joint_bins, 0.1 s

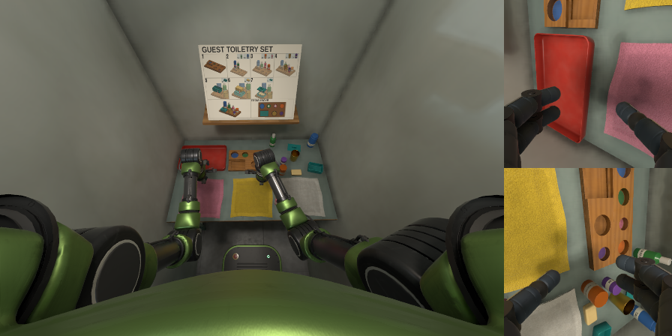R joints -23 9 89 3 -106 23, 545 -49 981, 52 1 -85, 85 1 52, 60, tips 0 -39 145, 12 38 146, -12 38 146. L joints 5 5 94 -1 -108 -4, 552 261 981, 52 1 -85, -85 -1 -52, 60, tips 0 39 146, 12 -37 146, -12 -37 146. Torso joints 819. Base. Head 0 60. Camera 100 1 1808, 49 0 -87, 0 -100 0

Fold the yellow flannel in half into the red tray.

130 128 124 129 126 127 122 128 128 128 128 128 128 128 128 128 122 127 126 129 127 134 122 128 128 128 128 128 128 128 128 128 128 128 128 128 128 128
